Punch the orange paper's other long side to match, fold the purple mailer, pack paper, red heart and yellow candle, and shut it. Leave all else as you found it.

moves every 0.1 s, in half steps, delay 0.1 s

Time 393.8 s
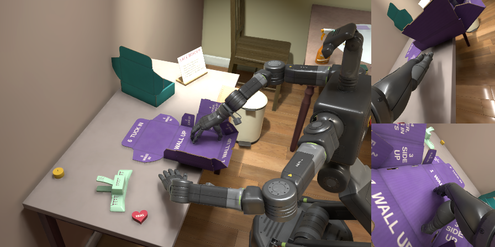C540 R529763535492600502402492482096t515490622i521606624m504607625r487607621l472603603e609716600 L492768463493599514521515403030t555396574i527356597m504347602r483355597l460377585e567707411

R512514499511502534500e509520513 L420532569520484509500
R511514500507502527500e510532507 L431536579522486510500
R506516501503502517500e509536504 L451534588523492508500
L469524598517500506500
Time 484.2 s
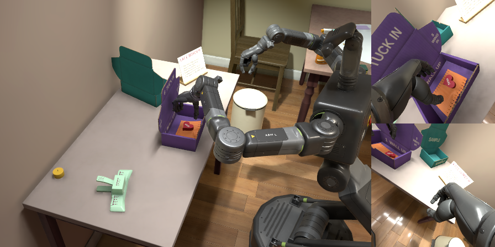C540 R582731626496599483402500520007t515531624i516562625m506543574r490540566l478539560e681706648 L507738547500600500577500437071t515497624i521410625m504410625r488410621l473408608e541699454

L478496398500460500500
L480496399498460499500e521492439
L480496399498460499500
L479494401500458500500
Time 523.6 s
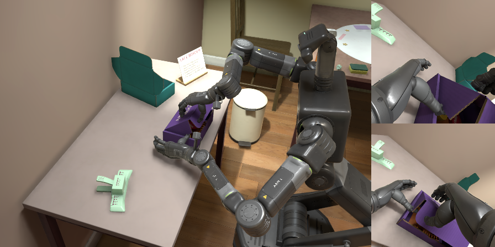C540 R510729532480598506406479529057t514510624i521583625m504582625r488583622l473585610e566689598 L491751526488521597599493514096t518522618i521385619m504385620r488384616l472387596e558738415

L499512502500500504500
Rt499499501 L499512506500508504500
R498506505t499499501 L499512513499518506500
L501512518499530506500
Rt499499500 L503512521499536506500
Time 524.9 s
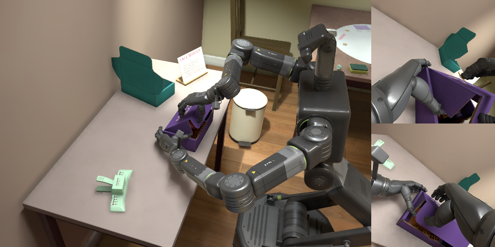C540 R509730532481598506406480529058t515510624i521583625m504582625r488583622l473585610e566690598 L495749534540524589592488462096t508519618i521385619m504385620r488384616l472387596e542710424

L501492483493538506500t499502499e480462535
L498496484493540506500t501502499l500499499e478476543
R498502504t499502500 L496498485493540506500t502503499
Rt499503500 L495498487493540506500t502503499l501500500
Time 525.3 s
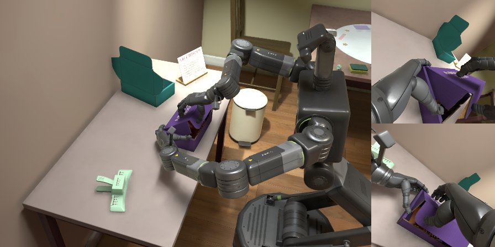C540 R509730532481598506406480529058t515509624i521583625m504582625r488583622l473585610e566690598 L496748530559529575580488442096t508519618i521385619m504383620r487383616l472387596e538704431

L495496491493536506500t506502500m500503501r500502501
R498502504t499505500 L499498493496528505500t506501500
R495508506500500500500 L503498497497518503500m500504501
R492514507499500497500t500506500 Li500503501m501505501r500502501
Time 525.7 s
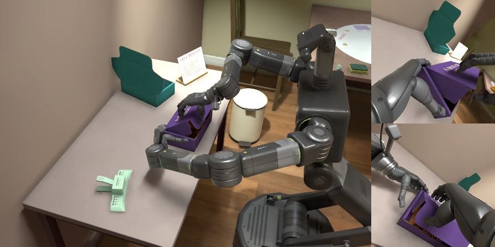C540 R509730532481598506406480529059t515508624i521583625m504582625r488583622l473585610e566690598 L494748528572533561567488427096t514521618i521383618m504382619r487383616l472387596e535704439

R490520508t500507500 Li499503502m501506502
R492522507 Li499504502
R495518506t500508500 Lm500507502r501502501
hold
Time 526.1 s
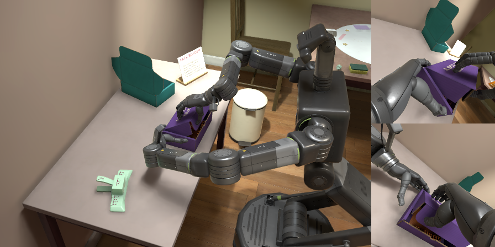C540 R508734533482598506406482528059t514509624i521583625m504582625r488583622l473585610e565692599 L494748527573534559566488426096t515521617i521383618m504382619r487384616l472387596e535704439

Rt501509500 Li499504502m500507502r501502501
Li499504502m501507502
Li500505502m501508502
Rt501508500
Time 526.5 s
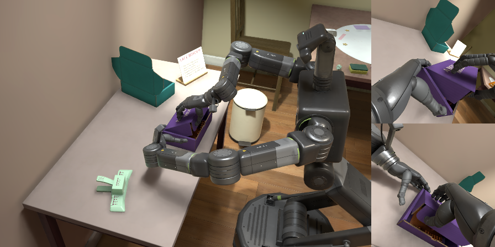C540 R508734533482598506406481528058t514510624i521583625m504582625r488583622l473585610e565692599 L494748527573534559566488426096t515521618i521384619m504383619r488384617l472387596e535704439

Rt501508500 Lm501508502
Rt501509500
Lr500501500
Lm500507502r499500500
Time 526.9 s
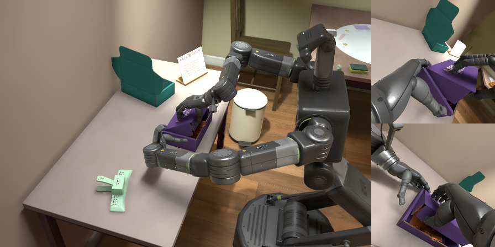C540 R508734533482598506406481528057t515511624i521583625m504582625r488583622l473585610e565692599 L494748527573534559566488426096t515521618i522385619m504384620r488385617l472387596e535704439

hold
Li499504501r500499500
R498502504501500503500
R502512501501500507500 L505498504
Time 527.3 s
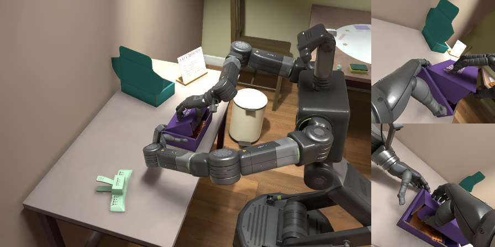C540 R508734533482598506406481528056t515512624i521583625m504582625r488583622l473585610e565692599 L494748527573534559566488426096t515521618i521386619m504384620r487384617l472387596e535704439

R509522500504498515500 L500498504500500500500i499503502m501507503
R514532498507498523500t502507500
R517534497507500527500t502506500e497514497 Li499502501m501506502
R515532496 Li499501500m501505501
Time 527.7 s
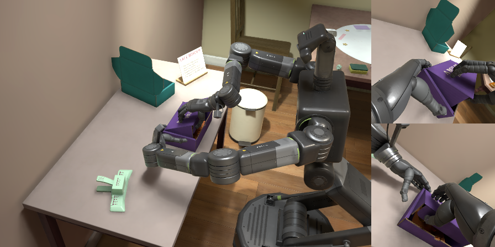C540 R510739532470595509409469527055t515513625i521583625m504582625r488583622l473585610e565695598 L494748528573534559566488426096t515521618i521387620m504386621r488384617l472387596e535704440

R510522498501500507500t502505500 Li499500500
R504514500497500492500t502504500
R502508501495500487500 Li499500500m501504500
R499504502496500489500t502503500 Li499499500m501503500
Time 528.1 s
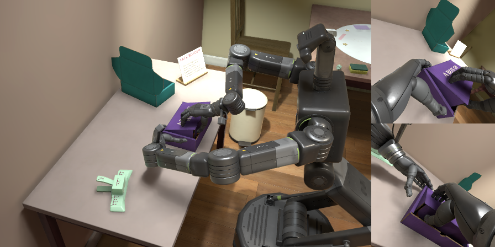C540 R512742531471595508408470527056t515513625i521583625m504583625r488583622l473585610e565696598 L494748528573534559566488426096t515521618i521387620m504386621r488384617l472387596e535704440

Ri500499500
hold
Rm500498501 Lm501503501
R499502502499500497500t501503500i501501501m500500501r500502500l500502500
R504504500497500492500t501502500i501502501m500501501r500503500l500503500 Li500500499
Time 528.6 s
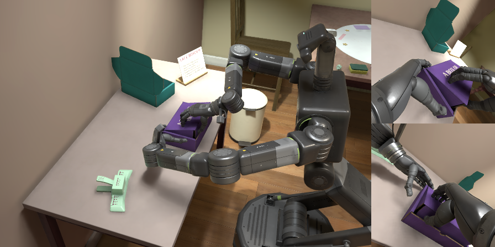C540 R512742531472596508408471527058t515511625i521583625m504583625r488583622l473585610e565696598 L494748528573534559566488426096t515521618i520385619m504386620r488384617l472387596e535704440

R512504497496500485500t501502500m500502501r500503500 Lm500502500
R515510496492500474500i500502500
R516518494489500466500t500501500 Lm500502501
R511520496489500466500t499498499
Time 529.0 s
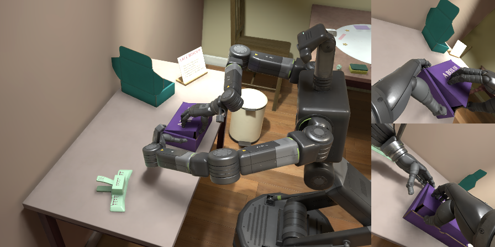C540 R514743531482598505406482528060t516512625i521586626m504587626r488586622l473588610e565697598 L494748528573534559566488426096t515521618i521385619m504387620r488384617l472387596e535704440

R505520498490500469500t499497500i500499500m500497500 Lm500498500
R502512501494500480500t499497500 Li501500500
R502508501m500497500 Lm500497499
Rm500497500
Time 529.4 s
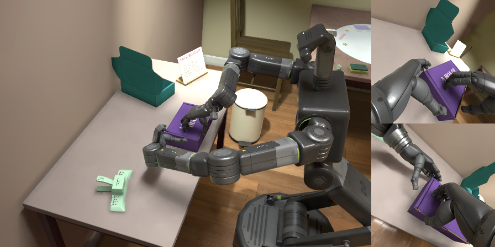C540 R515746530499600501404499529063t515509625i521586626m504587625r488586622l473588610e565699598 L494748528573534559566488426096t515521618i521385619m504386621r488384617l472387596e535704440

hold
Ri500500499m500496500
R504500502t500495500i500505499m500502500r500505500l500505499 L500498500
R504486502t500491500i500510499m500507500r500509500l500508497e500488500 L490496493500496500500
R508470506i500509500m500508500e503478508 L477490479500492500500
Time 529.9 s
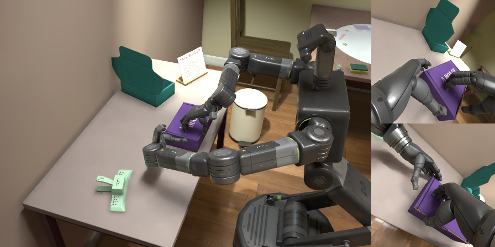C540 R515746530499600501404499528070t515505625i521590625m504589625r487590622l473591608e565699598 L493748527573534560566488426096t515521618i521385619m504384620r488384617l472387596e535704440

R522450519i500504500m500507500 L466482454503486499500
R544442533499498502500m500502500 L467478432505480498500
R565448549500498504500 L480476418505474498500
R577458559501498507500 L495474419504470500500
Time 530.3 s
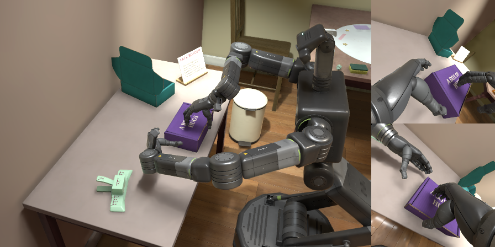C540 R522737535498600500404498528080t515499625i521594625m504595625r487594622l473594607e568694605 L487745516565532569575489434096t515521618i521385619m504384620r488384617l472387596e538704432

R582464566502498505500 L516472426504468502500
R582466566502496505500e546478569 L532474435502466501500
R581468563502496505500 L543476443502466501500
R575470558502498505500e551464558 L544478447501466503500
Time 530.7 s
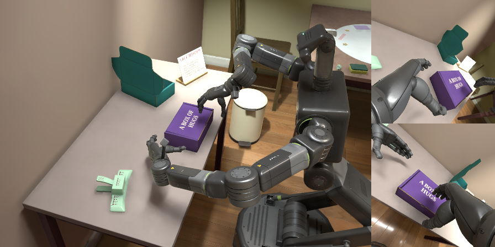C540 R537730547493600501404493526080t515499625i521594625m504594625r487594622l473594607e576690619 L490740504548531582587491452096t515521618i521385619m504384620r488384617l472387596e550700412

R558478546503500503500e543464546 L534484458499472502500
R537482530e531468529 L524488471500482500500
R519492515 L513492486500492500500
L506498496
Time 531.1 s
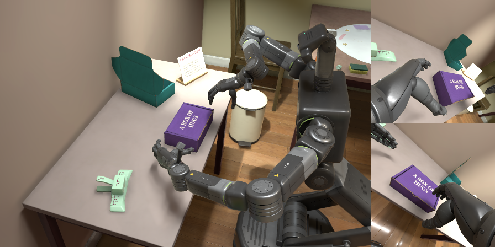C540 R545727554492600502404491525080t515499625i521594625m504594625r487594622l473594607e582685625 L495738497536531588593491465096t515521617i521385619m504384620r488384617l472387596e560699402

R501498503500498500500
hold
R504498502
hold
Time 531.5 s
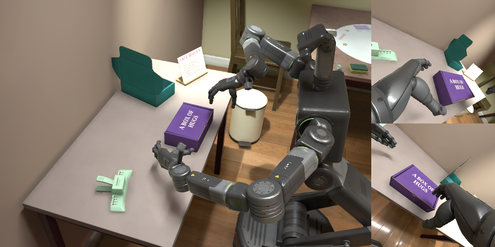C540 R545727554492600502403491525080t515499625i521594625m504594625r487594622l473594607e583685626 L495738497536531588593491465096t515521617i521385619m504384620r488384617l472387596e560699402

hold
hold
L501496503
hold
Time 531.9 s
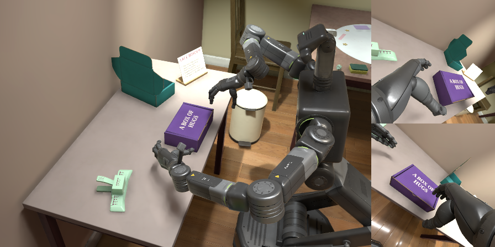C540 R545727554492600502403491525080t515499625i521594625m504594625r487594622l473594607e583685626 L495738498536531588593491465096t515521617i521385619m504384620r488384617l472387596e560699402

R502498501
hold
hold
hold
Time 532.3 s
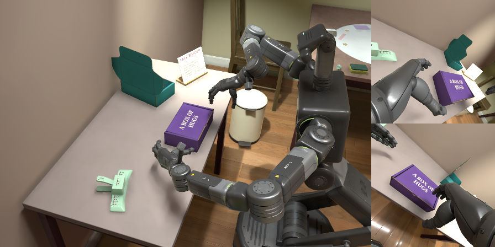C540 R545727554492600502403491525080t515499625i521594625m504594625r487594622l473594607e583685625 L495738498536531588593491465096t515521617i521385619m504384620r488384617l472387596e560699402

done
